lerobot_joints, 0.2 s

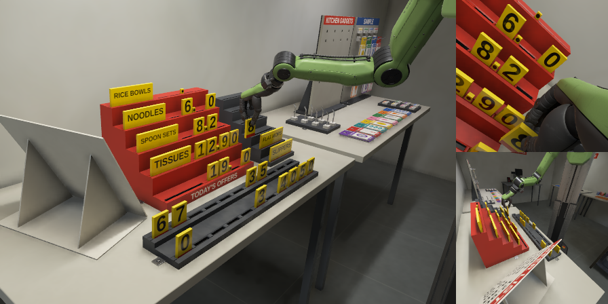R joints 4 28 86 -62 38, 486 -420 180, -5 -11 -99, 82 -57 2, 3, tips 15 38 124, 24 57 125, 6 56 126, -10 40 59. Torso joints 933. Base. Camera 443 759 526, 9 -93 -36, -99 -12 7
{"j1.pos": 3.6, "j2.pos": 27.9, "j3.pos": 86.0, "j4.pos": -62.0, "j5.pos": 37.6, "grip.pos": 3, "thumb_x.pos": 15.4, "thumb_y.pos": 38.2, "thumb_z.pos": 124.4, "index_x.pos": 24.1, "index_y.pos": 57.0, "index_z.pos": 125.1, "middle_x.pos": 6.2, "middle_y.pos": 55.9, "middle_z.pos": 125.7, "ring_x.pos": -9.9, "ring_y.pos": 40.3, "ring_z.pos": 58.7, "t1.pos": 933.5, "forward.pos": 0.0, "left.pos": 0.0, "turn_left.pos": 0.0}

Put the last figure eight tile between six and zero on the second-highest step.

{"j1.pos": 11.4, "j2.pos": 27.0, "j3.pos": 82.5, "j4.pos": -65.3, "j5.pos": 33.7, "grip.pos": 0, "thumb_x.pos": 17.0, "thumb_y.pos": 52.5, "thumb_z.pos": 119.7, "index_x.pos": 22.8, "index_y.pos": 51.2, "index_z.pos": 123.2, "middle_x.pos": 5.7, "middle_y.pos": 48.3, "middle_z.pos": 122.3, "ring_x.pos": -9.9, "ring_y.pos": 40.8, "ring_z.pos": 57.7, "t1.pos": 933.5, "forward.pos": 0.1, "left.pos": 0.0, "turn_left.pos": 0.0}
